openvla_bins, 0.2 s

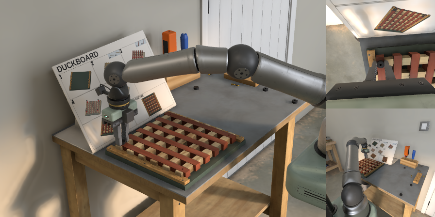R -129 97 1654, 3 89 46, 64 -38 67, 19. Base. Camera 897, -4 -89 -46

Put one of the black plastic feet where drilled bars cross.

128 128 128 128 128 128 1 128 128 128
